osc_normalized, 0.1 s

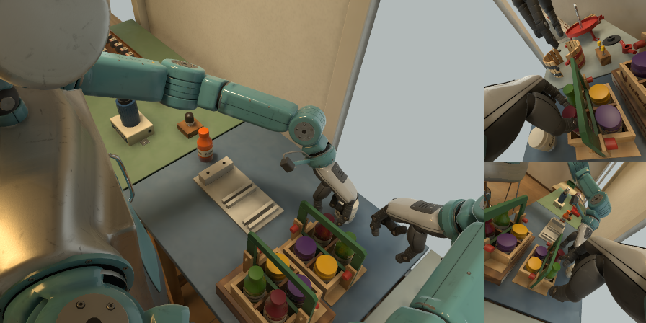R 536 -199 211, -11 0 -99, -6 100 1, 29, tips 15 17 124, 15 77 125, 6 43 74. L 523 -62 116, -20 -12 -97, -56 83 1, 13, tips 19 -27 124, 18 -64 125, 7 -45 63. Base. Camera 125 -383 831, 32 58 -75, 89 -47 1

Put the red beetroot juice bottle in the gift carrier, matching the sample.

[0.000, 0.000, 0.000, 0.000, 0.000, 0.000, 0.40, 0.000, 0.000, 0.000, 0.000, 0.000, 0.000, 0.000, 0.000, 0.000, 0.002, 0.001, -0.003, 0.000, 0.000, 0.000, 1.00, 0.000, 0.000, 0.000, 0.000, 0.000, 0.000, 0.000, 0.000, 0.000, 0.000, 0.000, 0.000]
